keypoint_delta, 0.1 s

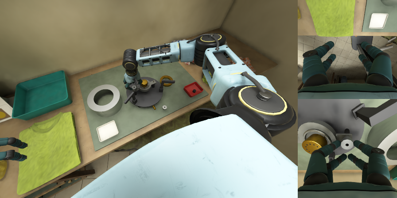R -99 534 423, -9 98 15, -88 -1 -47, 28, tips 19 -23 132, 19 22 131, -19 8 128, -19 -9 128. L -407 351 12, 2 100 1, 89 -3 46, 62, tips 19 39 131, 19 -39 131, -19 -39 131, -19 39 131. Base. Head -34 59. Camera 664, 0 86 51, 100 0 0

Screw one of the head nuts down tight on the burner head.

R506501507454501499493496443t500497500i500504500m500512503r500488503 L500500500504500502496500498t500500500i500500500m500500500r500500500 B500500500
